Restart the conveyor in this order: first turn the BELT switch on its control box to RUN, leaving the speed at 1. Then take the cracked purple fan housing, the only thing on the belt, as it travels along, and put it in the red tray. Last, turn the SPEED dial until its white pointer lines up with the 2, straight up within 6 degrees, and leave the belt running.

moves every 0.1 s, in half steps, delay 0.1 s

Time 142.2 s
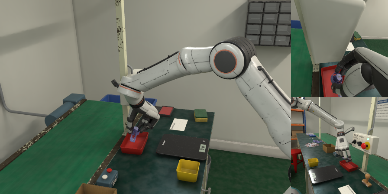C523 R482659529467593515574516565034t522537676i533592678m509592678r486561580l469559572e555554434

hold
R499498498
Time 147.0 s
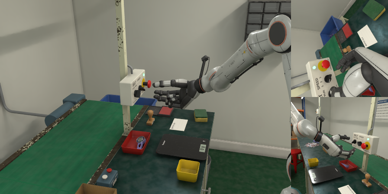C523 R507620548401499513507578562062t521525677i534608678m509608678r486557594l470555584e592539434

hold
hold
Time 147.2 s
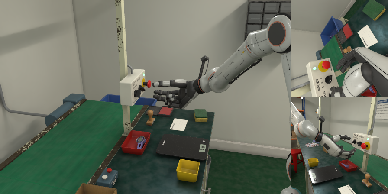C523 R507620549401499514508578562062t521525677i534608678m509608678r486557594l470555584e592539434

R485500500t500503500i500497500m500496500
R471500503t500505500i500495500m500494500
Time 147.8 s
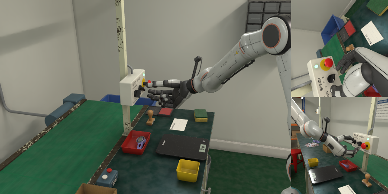C523 R499621550401499514507578562050t522530677i534602678m509601678r486557594l470555584e588541437

R478498509t500505500i500494500m500494500
R489498505t500505500i500494500m500494500
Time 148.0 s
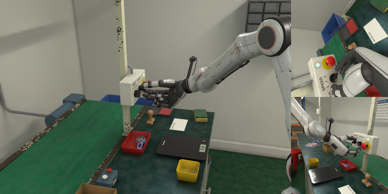C523 R494621552401499514507578562044t522533677i534598678m509597678r486557594l470555584e587542439

R496498501t500505500i500494500m500494500
R497498499t500505500i500494500m500494500
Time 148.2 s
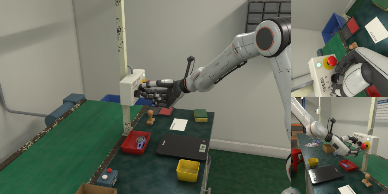C523 R493621553401499514508578562037t522536677i534594678m509593679r486557594l470555584e586542439

R499498498t499505500i500494500m500494500
Rt499500500i500498500m500494500
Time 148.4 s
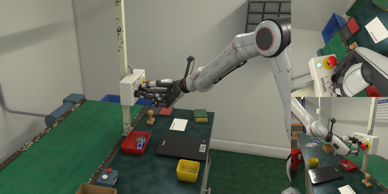C523 R493621553401499514508578562031t522538677i534591678m509589679r486557594l470555584e586542439

Ri500500499m500494499
Rt501509498i499495499m500496498
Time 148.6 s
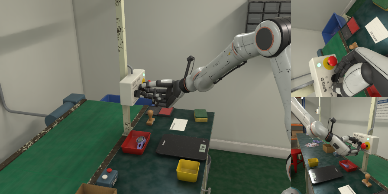C523 R493621553401499514508578562028t521538677i534590679m509586679r486557594l470555584e586542439

Rt502522494i499489497m500492496r500501496l501501497
Rt502529491i498486496m499489494r500500496l501501496
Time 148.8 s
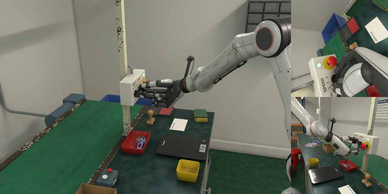C523 R493621553401499514508578562027t521538677i534589678m509585679r486557594l470555584e586542439

R499498498494500502500t502527492r500500496
R499498498487500504500r499500496l501501496
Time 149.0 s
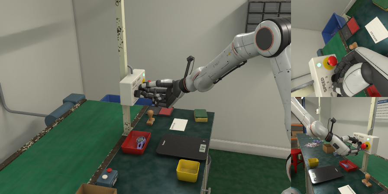C523 R493621553401499514508578562025t521540677i534588678m509585678r486558591l470556582e586542439

R501500497477500507500m500488495r499500496
R501500497468500512500r500501496l501501497
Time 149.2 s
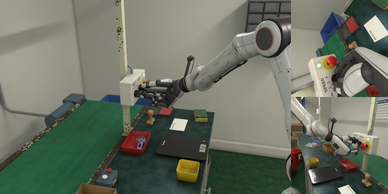C523 R493621553401498514507581558024t520541676i534588678m508585678r486557589l470557580e586542439

R499500498462500514500t504526493r500501496l500501497
R500500500460498512500t505528492i497486496r500501496l500501497
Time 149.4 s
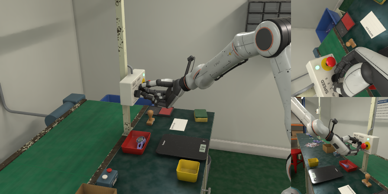C523 R493621553401496515504587548025t520541677i534588678m509585678r486557586l470557578e586543440

R500498500460498512500t505532490i497485495m499486494r500501496l500501497
R500498500458500513500t505535488i497483494m499484492l500501497
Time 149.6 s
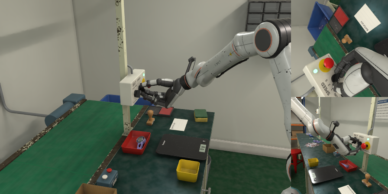C523 R493621553401494516500594534025t520540677i534588678m509585678r486558584l470558575e586544442

R500498500460500514500t506536487i497482494r499502498
R500500500460498514500r499502498
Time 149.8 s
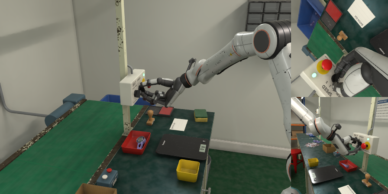C523 R493621553402493517496598519024t520541677i534588678m508585678r486559581l469559574e586545444

R500498500462498514500m499483492
R500498500464500513500
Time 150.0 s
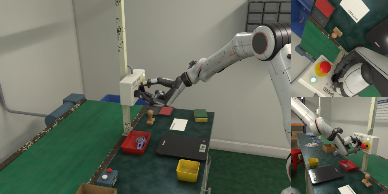C523 R493621553402491518491600503024t521541676i534588678m508585678r486560580l469559573e586547447

R500500500472500511500
R501500502481500508500
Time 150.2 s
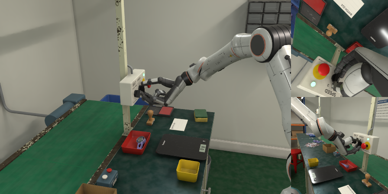C523 R493621553403489520487599489023t522542676i534588678m507585678r486560580l469559572e586549450

R501500502491500505500
hold
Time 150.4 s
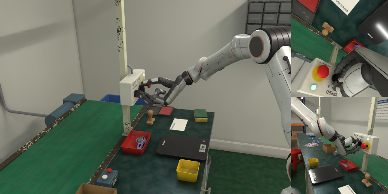C523 R493621553403489520485597481023t522542676i534587678m507585678r486560580l469559572e586551451

hold
R506500498t503526492i497487496m501487494r500501499
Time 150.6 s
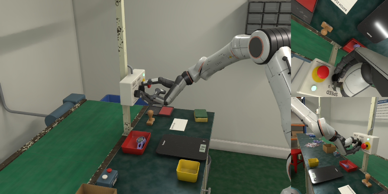C523 R493621553403489520485597480023t522542676i534587678m507585678r486560580l469559572e586551452

R511500496t501509498i499496499m500496498
R522500495t500499500i500501500m500501500r500499500
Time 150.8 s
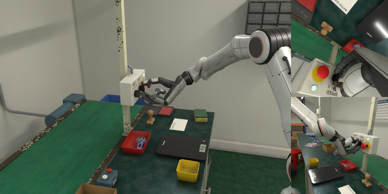C523 R493621553403489520484597480023t522542676i535587678m507585678r486560580l469559572e587551452

R535500491t500499500r500499500
R548498485t500499500i500502500m500502500
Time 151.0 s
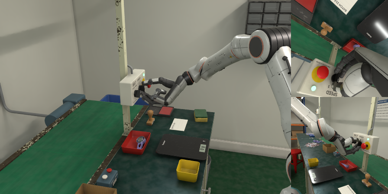C523 R494621553403488520484597480025t522540677i535588678m507585678r486560580l469559572e587550452

R549496483t500497500i500504500m500505500r500500501l500499501
R555496481t500492500i500509500m500512500r500499506l501498505
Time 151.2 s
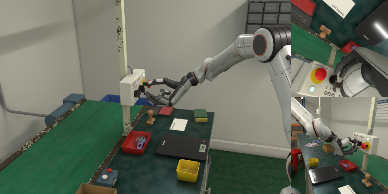C523 R500621551403488521484597480026t522540677i535588678m507586678r486560580l469559572e589549450

R565498480t500488500i499513500m501516500r500499505l500498504
R567498479t500485500i499516500m501518500r500498509l501498508
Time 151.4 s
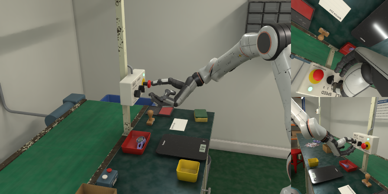C523 R505621550403488521484597480034t521537677i535593678m507591678r486559582l469558574e592547448

R559498480t500484500i499517500m501517500
R540498486t500489500i500512500m501512500r500499506l501499505
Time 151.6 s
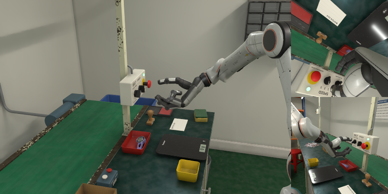C523 R513621547403488521484597480054t521528677i534603678m508603678r486558586l469556578e595545446

R524498490t500495500
R511498495r500500503l500500502
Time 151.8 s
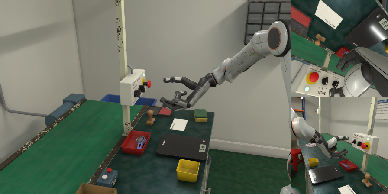C523 R518621546403488521484597480073t521519677i534613678m509613678r486557591l470556582e597544445

hold
hold
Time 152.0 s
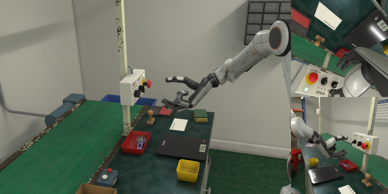C523 R519621545403488521484597480076t521518677i534615678m509615678r486557593l470555583e597544445

hold
hold
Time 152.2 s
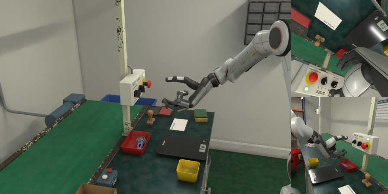C523 R519621545403488521484597480076t521518677i534615678m509615678r486557594l469556584e597544445

hold
hold
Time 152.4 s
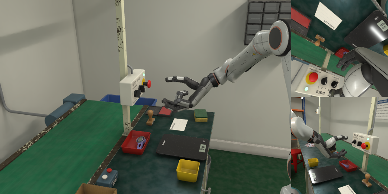C523 R519621545403488521484597480076t521518677i534615678m509615678r486557594l469556584e597544445

hold
hold
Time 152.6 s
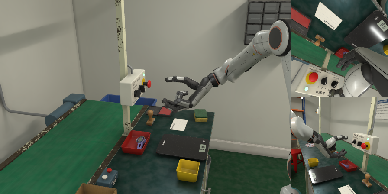C523 R519621545403488521484597481076t521518677i534615678m509615678r486557594l469556584e597544445

hold
hold
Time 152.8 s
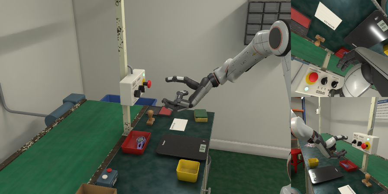C523 R519621546403488521484597481076t521518677i534615678m509615678r486557594l469556584e597544445

hold
hold
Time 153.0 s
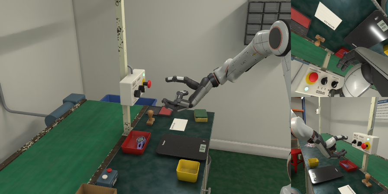C523 R519621546403488521484597481076t521518677i534615678m509615678r486557594l469556584e597544445

hold
hold
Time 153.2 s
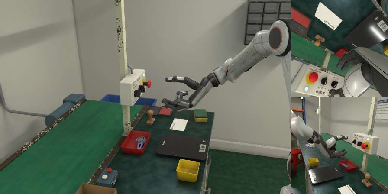C523 R519621546403488521484597481076t521518677i534615678m509615678r486557594l469556584e597544445

hold
hold
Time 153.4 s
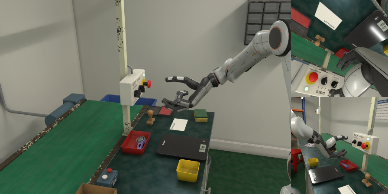C523 R519621546403488521484597481076t521518677i534615678m509615678r486557594l469556584e597544445

done
